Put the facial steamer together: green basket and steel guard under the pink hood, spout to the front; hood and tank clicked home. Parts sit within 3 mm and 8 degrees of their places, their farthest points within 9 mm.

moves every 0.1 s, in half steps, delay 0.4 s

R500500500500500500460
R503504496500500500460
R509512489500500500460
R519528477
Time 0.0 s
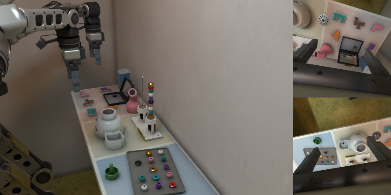C526 R442594469500600500462500593110e412533403 L446600551500600500463500593110e394555599

R534544466
R545556452
R552564443500500500460
R555570441500500500470
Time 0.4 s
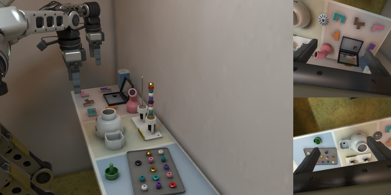C526 R444596467500600500462500593110e412534403 L446600551500600500463500593110e394555599

R555572441
R555570441
R555570439
R555572441
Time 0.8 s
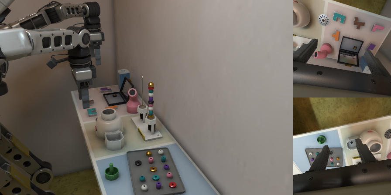C526 R453608457499600500462499593046e415544397 L446600551500600500463500593110e394555599

R553574441
R548572448
R539568459
R525556473
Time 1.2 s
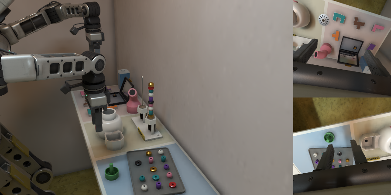C526 R465624444499600500462499593040e416554393 L446600551500600500463500593110e394555599

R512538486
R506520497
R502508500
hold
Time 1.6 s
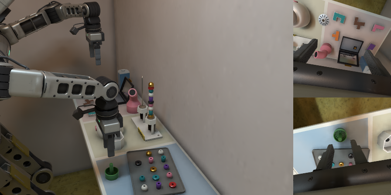C526 R475640433499600500462499593040e420560393 L446600551500600500463500593110e394555599

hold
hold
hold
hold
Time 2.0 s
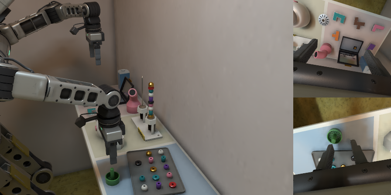C526 R476643433500600500462500593040e421560394 L446600551500600500463500593110e394555599

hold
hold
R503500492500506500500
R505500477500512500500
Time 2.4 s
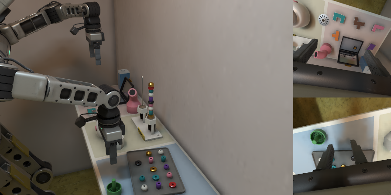C526 R475643433500600500462500593040e421560394 L446600551500600500463500593110e394555599

R509498457500520500500
R513500438500528500500
R513502426500532500500
R513506426498530500500
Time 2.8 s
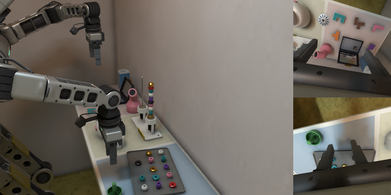C526 R476643431500600500465500594040e421560394 L446600551500600500463500593110e394555599

R511516440498522500500
R507526461498514500500
R504536481
R503538494
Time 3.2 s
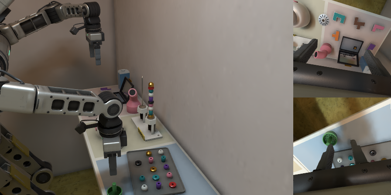C526 R479643416500600500487500599040e416567389 L446600550500600500463500593110e394555599

R502532500
R500522500
R500510500
R500504500
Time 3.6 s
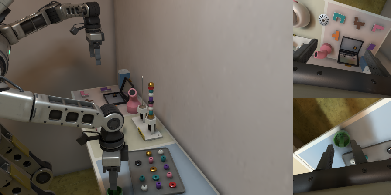C526 R480650411500600500493500600040e417568389 L446600551500600500463500593110e394555599

hold
R500500500500500500469
hold
hold
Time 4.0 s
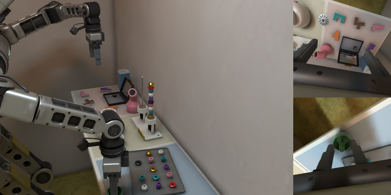C526 R480653411500600500493500600040e418568390 L446600551500600500463500593110e394555599

hold
R500498500
R500488500500500500497
R498474504500500500506
R492454517500498500500
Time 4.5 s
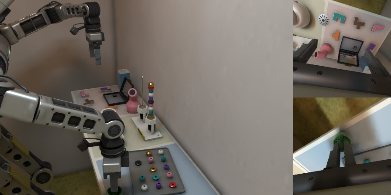C526 R480653411500600500493500600011e418568390 L446600551500600500463500593110e394555599

R482440534500496500500
R471442560500492500500e478510487
R460452581500488500500
R455464592500484500500
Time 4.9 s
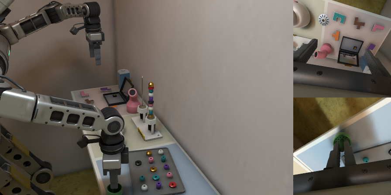C526 R479648412500600500493500600011e416568388 L446600551500600500463500593110e394555599

R453470594500482502500
R451474597502482502500
R453476598502480500500
R453476598502480500500
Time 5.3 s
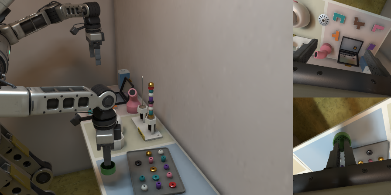C526 R473638425501600499486501599011e413569387 L446600551500600500463500593110e394555599

R455476598500480502500
R462474601502480502500
R470474604502480500500
R483474607502480500500
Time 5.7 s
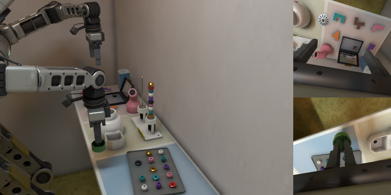C526 R462632448501600499471501596011e419555394 L446600551500600500463500593110e394555599

R497476609502480502500
R519478606502480502500
R537480602502480500500e550500583
R545486591502482500500e547516573
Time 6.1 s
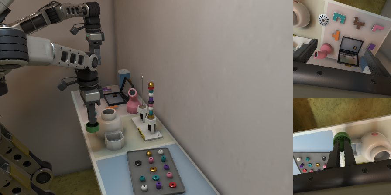C526 R455627467501600499459501591011e425545405 L446600551500600500463500593110e394555599

R543496575502486500500e540522562
R533506552502490500500e529524541
R518512528502494500500e519522522
R507510509e509514507
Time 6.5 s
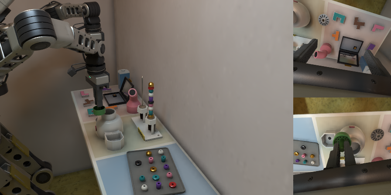C526 R461622491500600499445501583011e438540428 L446600551500600500463500593110e394555599

hold
hold
hold
R500510500
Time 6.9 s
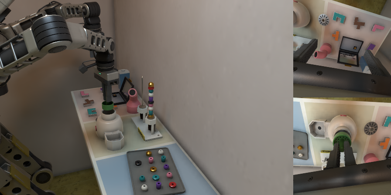C526 R465624498500600500440500580011e442544434 L446600551500600500463500593110e394555599

R500520500
R500526500500498500500
R500524500
R500526500
R500526500
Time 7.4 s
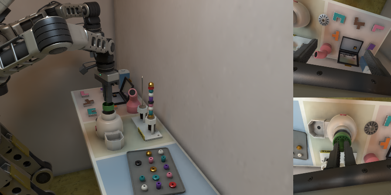C526 R465626498500600500441500580011e443545434 L446600551500600500463500593110e394555599

R500524500
R500518500
R500512500
hold
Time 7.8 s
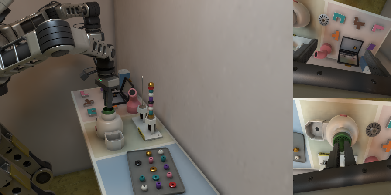C526 R466631498500600500440500580011e444547435 L446600551500600500463500593110e394555599

hold
R500500500500500500519
hold
hold
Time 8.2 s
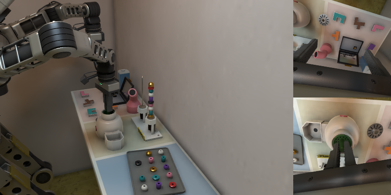C526 R466634498500600500440500580011e445548436 L446600551500600500463500593110e394555599

hold
R500498500
R500488500
R500472500500500500510
R499452494
R496436482
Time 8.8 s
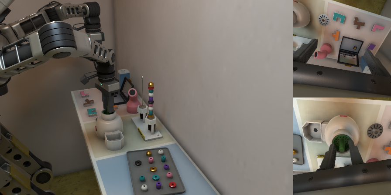C526 R466634498500600500440500580030e445548436 L446600551500600500463500593110e394555599

R490434453
R487444425
R485460413
R486474419
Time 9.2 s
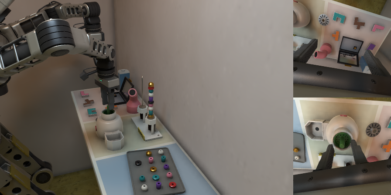C526 R465626497500600500440500580040e442544433 L446600551500600500463500593110e394555599

R489486439e473518441
R493492463e484516464
R498496484
hold
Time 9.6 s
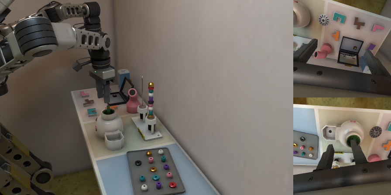C526 R463615482500600501440500580040e433544415 L446600550500600500463500593110e394555599

R500500500
hold
B500500499
B500500492
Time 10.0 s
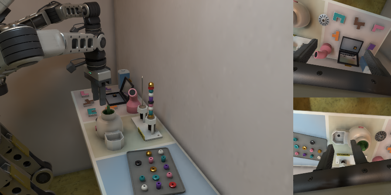C526 R461614475500600500440500580040e431546411 L446600551500600500463500593110e394555599

B500500478
R500500498 B500500462
R500500496500502500500 B500500448
L502500498 B500500438
B500500431
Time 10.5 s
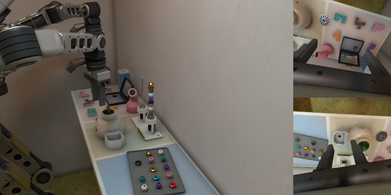C526 R461614473500600500441500581040e430546410 L447600549500600500464500593110e394555598

L500500498 B500500428
B500500429
B500500434
R500500500 B500500443
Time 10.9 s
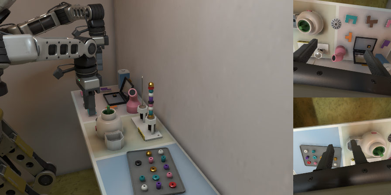C526 R454614452500600500458500591040e411546395 L455600529500600500482500598110e413555587

B500500456
B500500471
R500500502 L500500502 B500500486
R502500504 L500500504
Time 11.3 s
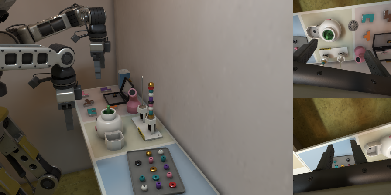C526 R444614433500600500475500597040e394546386 L458600509500600500500500600110e426555575

hold
hold
hold
L498510504500498500460
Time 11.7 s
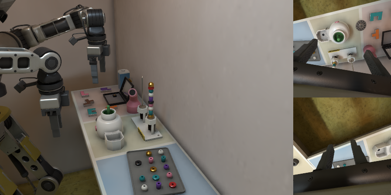C526 R439614426500600500482500598040e383546382 L459600501500600500508500600110e433555567

L497524512500494500460
L495544525500488500460
L492564535500484500478
L491580543500480500500
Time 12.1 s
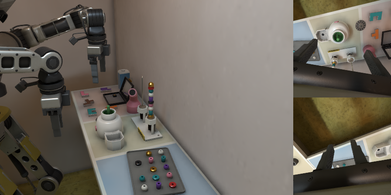C526 R439614427500600500482500598040e383545383 L459600501500600500507500600110e433555568

L492590549500476500500
L490592550500476500500
L490594550500476500500
L490594550500476500500e487536540
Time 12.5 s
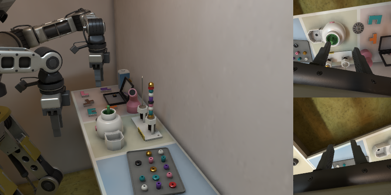C526 R439614427500600500482500598040e383546382 L457611507500600500498500600052e432560573

L490594548500476500500
L491588539500478500500
L493578529500480500500
L498556516500486500500
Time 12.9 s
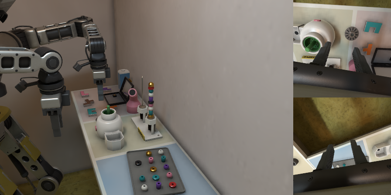C526 R439614427500600500482500598040e383546382 L455631518500600500480500598052e431569584

L499534506500492500500
L500514502
L500504500
hold
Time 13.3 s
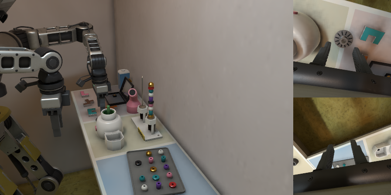C526 R439614427500600500482500598040e383546382 L454649525500600500465500594052e428577591

hold
L498508500
L498520500
L498530500
L500532500
L500528500
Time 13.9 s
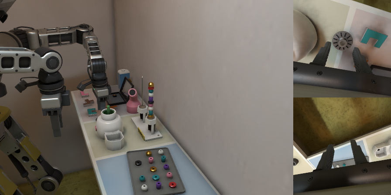C526 R439614427500600500482500598040e383546383 L453652526500600500463500593052e428579591

L500522500
hold
hold
L500500500500500500466
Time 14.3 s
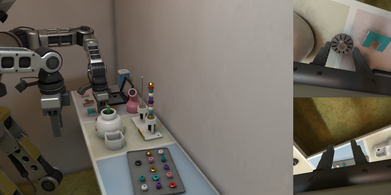C526 R439614427500600500482500598040e383546383 L453657526500600500463500593052e428582590

hold
hold
hold
L500498500
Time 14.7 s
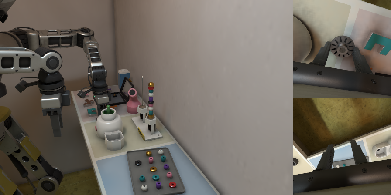C526 R439614427500600500482500598040e383546383 L453660526500600500463500593052e428583590

L500490500500500500496
L500476500
L500454500500498500500
L500434500500494500500
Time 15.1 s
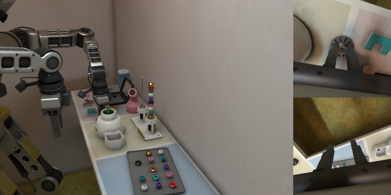C526 R439614427500600500482500598040e383546383 L453660526500600500463500593022e428583590

L500416496500488500500
L503404494500482500500e498450500
L506400485500474502500
L511404474500468502500
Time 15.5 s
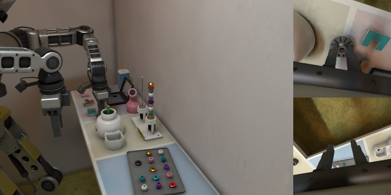C526 R439614427500600500482500598040e383546383 L453651526500600500461500592022e427579591

L517418460502466500500
L526432445502466500500
L533458425500466500500
L536484415498466500500
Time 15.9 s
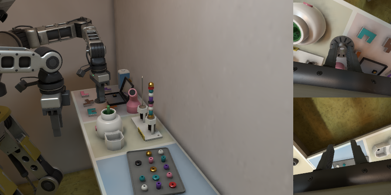C526 R439614427500600500482500598040e383545383 L454630523500600500445500583022e428569589

L535504419500468498500
L530512432500474498500
L521518455500482498500
L511518478498490498500
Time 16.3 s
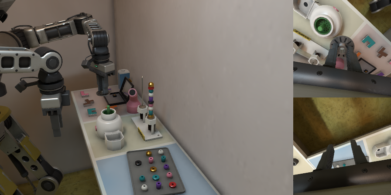C526 R439614427500600500482500598040e383545383 L461620508499600500426499567022e433565574

L503512494498496500500
L500504500500498500500
hold
hold
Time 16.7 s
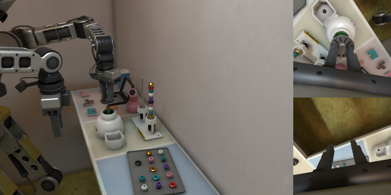C526 R439614427500600500482500598040e383545383 L465623498500600500417500555022e436566563

L500508500
L498518502
L498526502
L500526502e500506502
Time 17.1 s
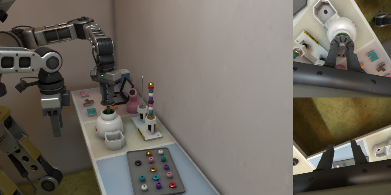C526 R439614427500600500482500598040e383545383 L465624498500600500416500554022e436566563

L500526500
L500524498
L500524500
L500520500
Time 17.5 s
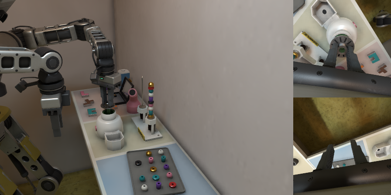C526 R439614427500600500482500598040e383545382 L465629498500600500416500554022e436568564

L500512500
hold
hold
L500500500500500500520
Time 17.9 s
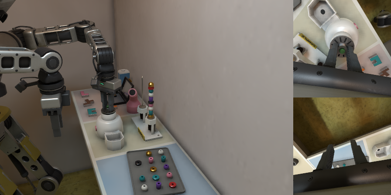C526 R439614427500600500482500598040e383545382 L465634498500600500416500554022e437570563

hold
hold
hold
L500494500
L500482500
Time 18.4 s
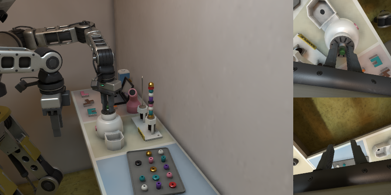C526 R439614427500600500482500598040e383545382 L465634498500600500416500554041e437571563

L502464504500500500524
L505444507
L511440527500496500500
L525448553500490500500
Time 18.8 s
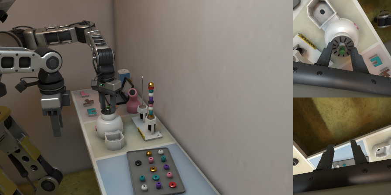C526 R439614427500600500482500598040e383545383 L465632498500600500416500554042e437570563

L536468580500484500500
L542484594500476500500
L544494599500472500500
L546498601500470500500
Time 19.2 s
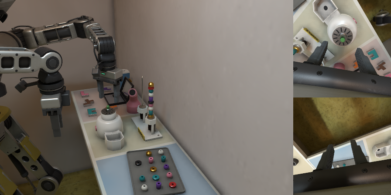C526 R439614427500600500482500598040e383545383 L468621504500600500414500552066e435565568

L545502601500468500500
L545506601500468500500e483500540
L542512594500470500500
L538520582502474500500
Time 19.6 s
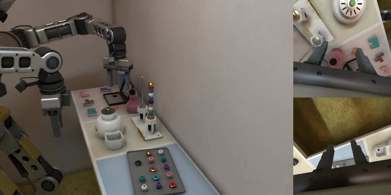C526 R439614427500600500482500598040e383545382 L477619525500600500406500534066e431565580

L528528561502480500500
L516528534500488500500
L506520513500494500500
hold
